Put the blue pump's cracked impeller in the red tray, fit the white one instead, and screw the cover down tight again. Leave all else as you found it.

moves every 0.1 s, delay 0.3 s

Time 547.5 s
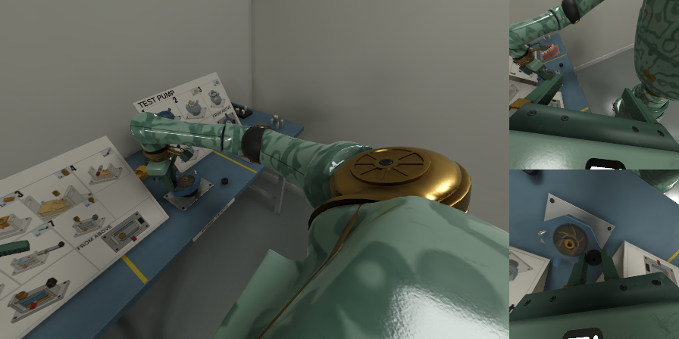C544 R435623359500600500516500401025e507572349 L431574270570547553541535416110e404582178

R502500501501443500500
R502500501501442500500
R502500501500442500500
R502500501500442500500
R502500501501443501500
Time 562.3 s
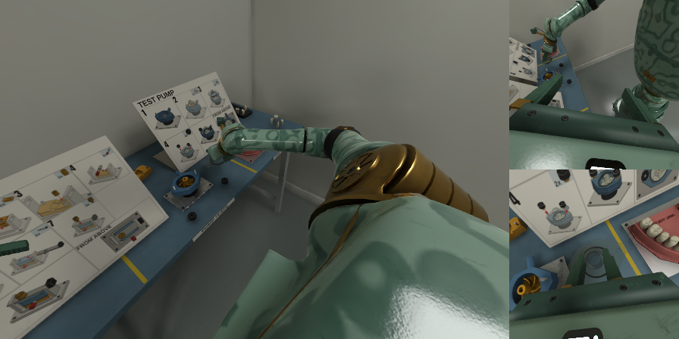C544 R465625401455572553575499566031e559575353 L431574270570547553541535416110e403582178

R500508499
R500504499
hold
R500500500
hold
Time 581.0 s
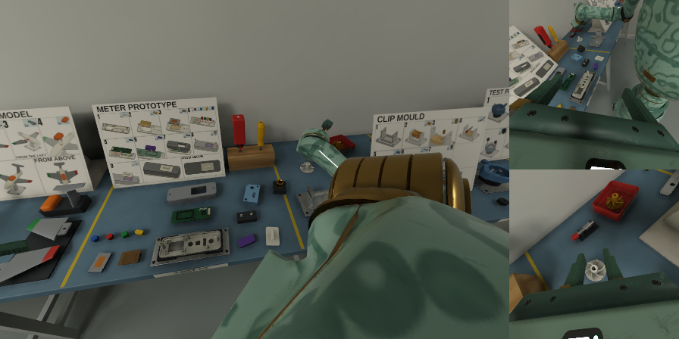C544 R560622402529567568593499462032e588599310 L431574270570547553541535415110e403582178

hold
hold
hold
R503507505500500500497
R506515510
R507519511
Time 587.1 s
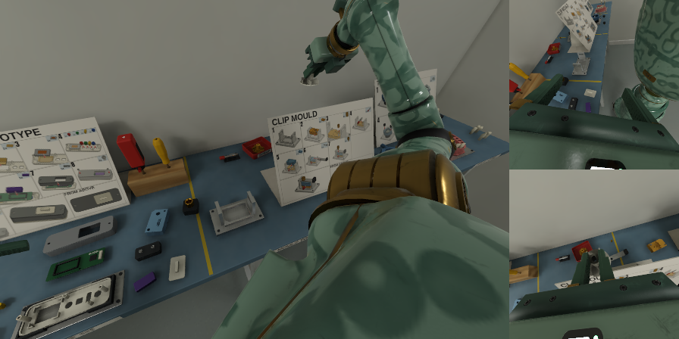C544 R543550407476571567594500534016e589564337 L431574270570547553541535415110e402582175

B473465468
B474466469
B475468470
B476469472
B478471474
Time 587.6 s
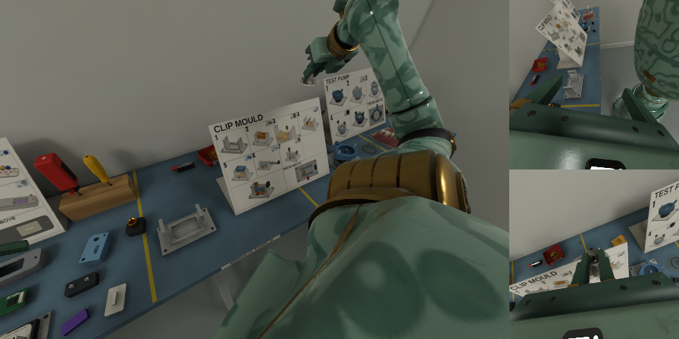C544 R543550407476571567594500534016e589564337 L431574270570547553541535415110e402582175

B480473476
B482476478
B484479481
B486482484
B489485487
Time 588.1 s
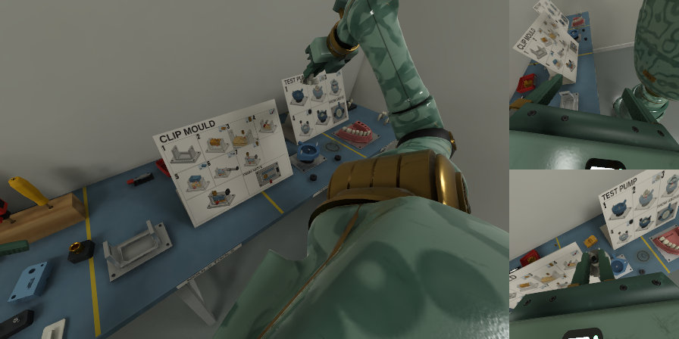C544 R543550407476571567594500534016e590564337 L431574270570547553541535415110e402582176

B491488489
B494491492
B496494495
hold
hold
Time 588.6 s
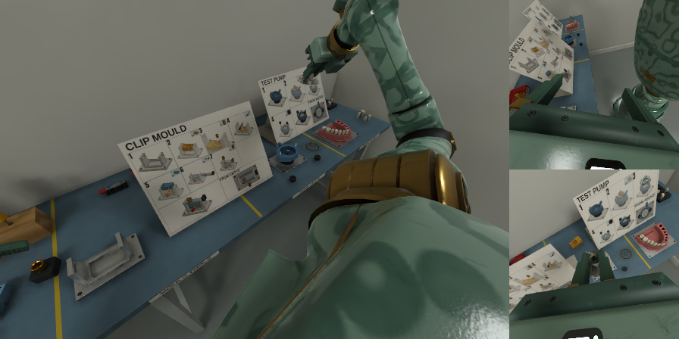C544 R543550407476571567594500534016e592564337 L431574270570547553541535415110e403582177

hold
hold
hold
hold
hold
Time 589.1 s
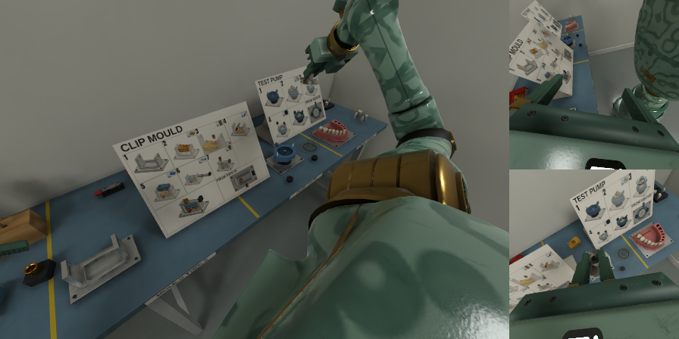C544 R543550407476571567594500534016e593564337 L431574270570547553541535416110e404582178

R500501500
R498511501
R496523503
R494536505501500501500
R492545507502500501500
R491550507
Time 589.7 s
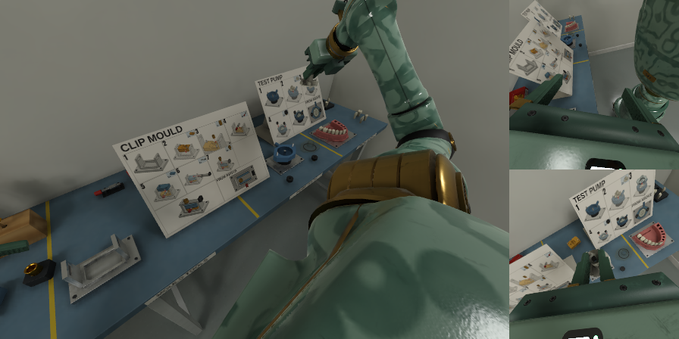C544 R543552407476571567594500534016e593565336 L431574270570547553541535416110e403582178

R491553507
R491553507501500501500
R492553507502500501500
R493553506
R493553505501499501500
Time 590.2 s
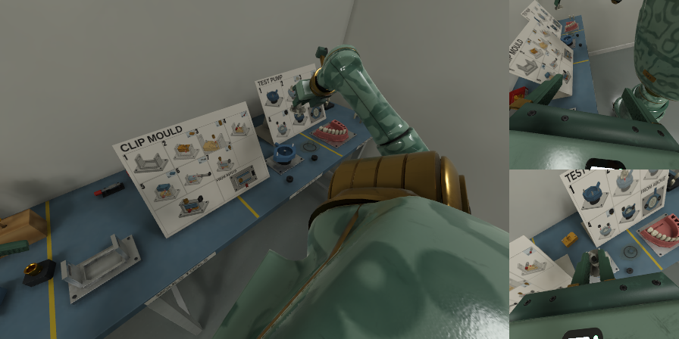C544 R538577411476569568594500534016e593578329 L431574270570547553541535416110e403582178

R494551505502500501500e489525485
R495547505e488523487
R497537503e491516491
R499525501e495509493
R500513500
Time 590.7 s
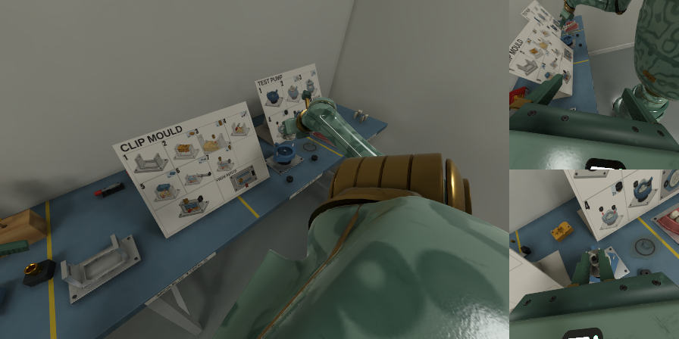C544 R534606414475567570594500534016e589591321 L431574270570547553541535416110e403582178

hold
hold
hold
hold
R501499500
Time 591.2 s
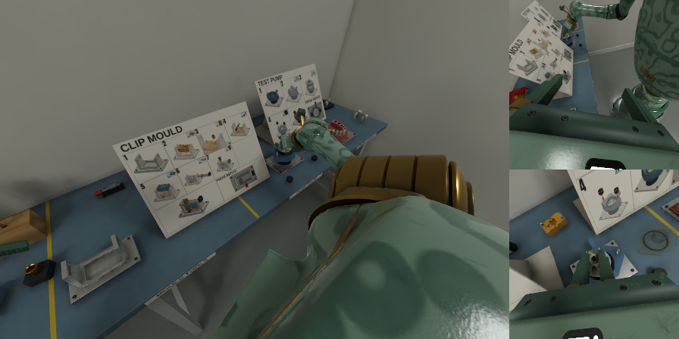C544 R533619415475567570594500534016e586596318 L431574270570547553541535416110e403582178

hold
R501499500
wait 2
R501503500500500501500
R502506500
R502507500499500501500
R501507500
R500506500
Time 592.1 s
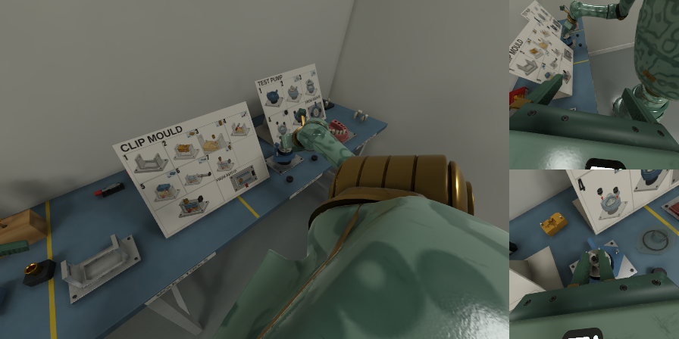C544 R533620415474567570594501534016e586596318 L431574270570547553541535416110e403582178

R500506500
R500507500
R501510500
R500511501
R500509500
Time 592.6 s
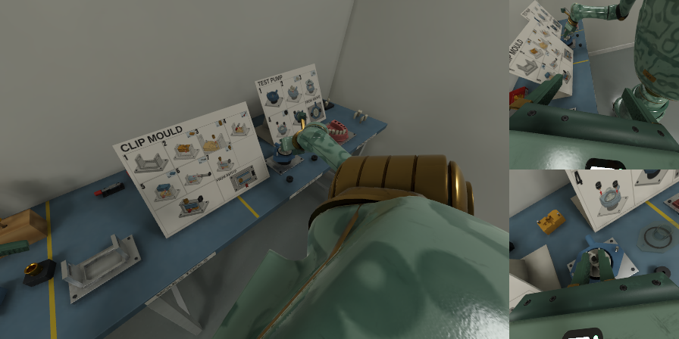C544 R533623416474567570594502534016e586596317 L431574270570547553541535416110e403582178

R501506500e497504498
Re498503499
hold
hold
R500502500500500500516
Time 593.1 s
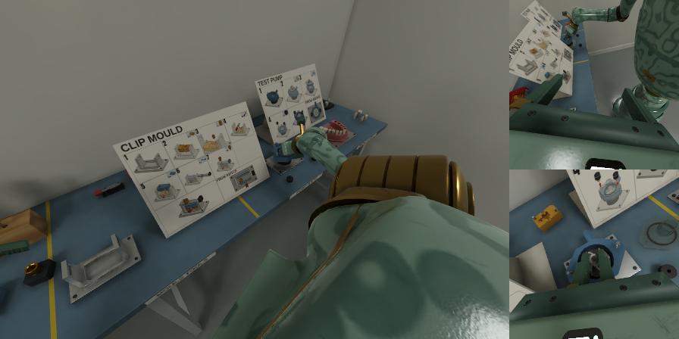C544 R534627416474567570594501534016e585598316 L431574270570547553541535416110e404582178

hold
hold
hold
hold
hold
R501489501499500500518
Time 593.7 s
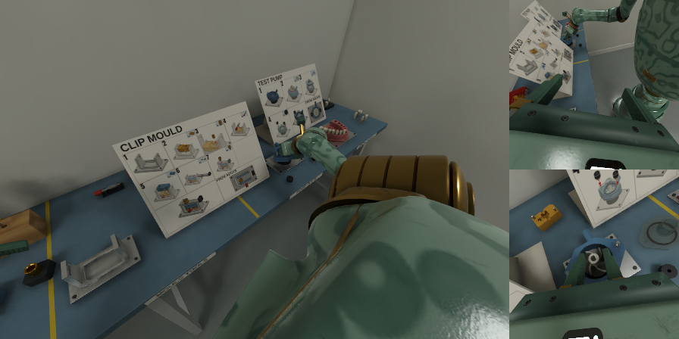C544 R534627415474567570594501534032e585598316 L431574270570547553541535416110e403582178

R502479501499501500500
R508474505499504500500
R517475510499507500500e501493510
R529479518499510499500e500492511
R539484525499513499500e500490513
R544496527499514499500e498492512
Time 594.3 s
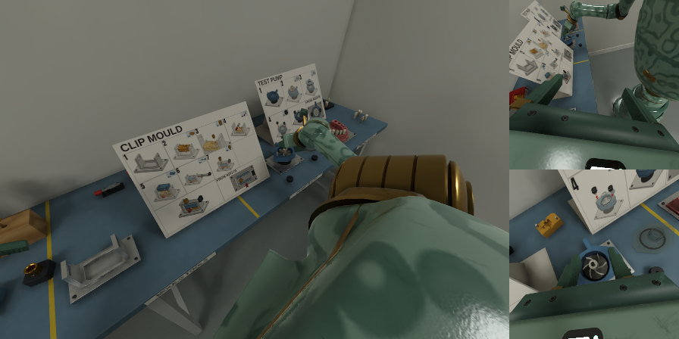C544 R536618417477568570595501530050e587595318 L431574270570547553541535416110e403582178

R544509526499514499500e495497509
R541519524500513500500
R536524521501513500500
R528523515501510499500
R519516510501507499500
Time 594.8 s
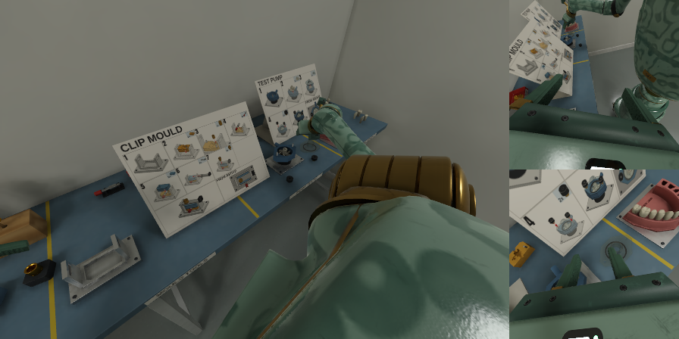C544 R557617431495570572600501507050e585591324 L431574270570547553541535416110e403582178

R509508504501504499500
R503503501
hold
hold
hold
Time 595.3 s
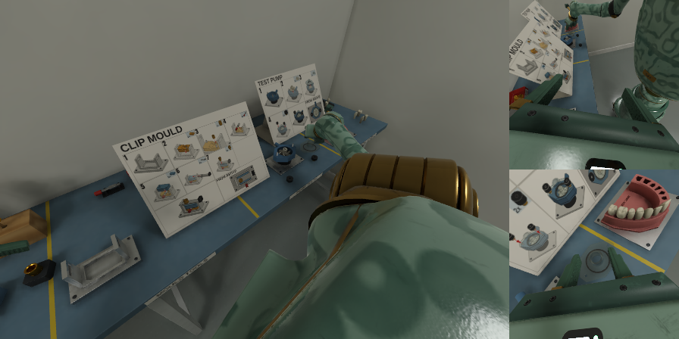C544 R568625437505569572600500493050e583592327 L431574270570547553541535416110e403582178

hold
hold
R499500499
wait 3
R501508504500500500497
R501516508
R500519509
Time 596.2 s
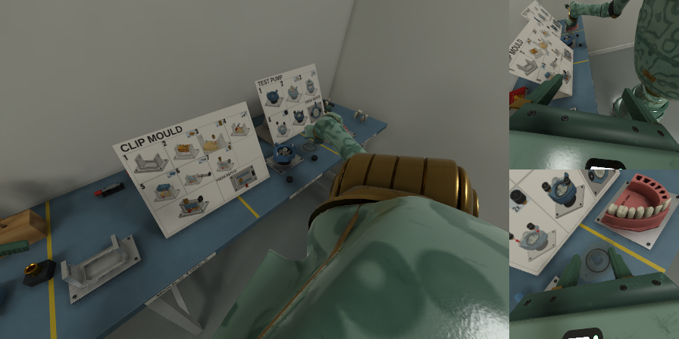C544 R568626437505569573600500493050e582592327 L431574270570547553541535416110e403582178

R500518506e491504504
R500514503
R500510501
R500506500
R501504500
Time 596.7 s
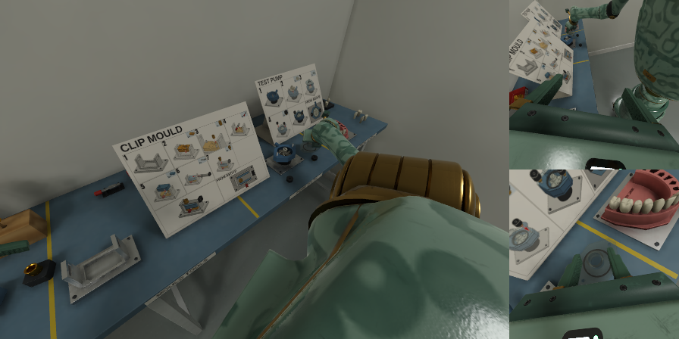C544 R568633440505569572600500493047e579592329 L431574270570547553541535416110e403582178

hold
hold
R500499500500500500460
R500499500500500500460
R500499499500500500460
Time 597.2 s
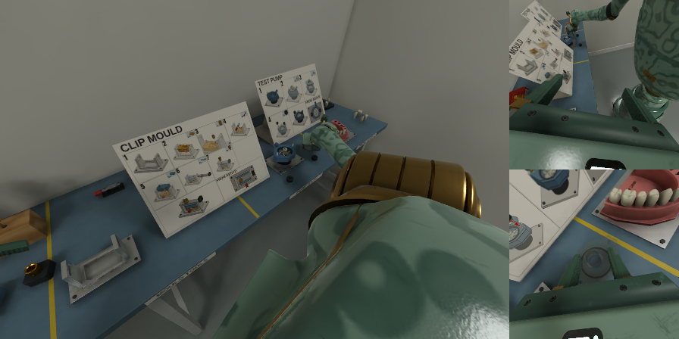C544 R568637441505569572600500493047e578593330 L431574270570547553541535416110e403582178

R500499499500500500490
R500499500500500500490
R500499500500500500490
hold
hold
hold
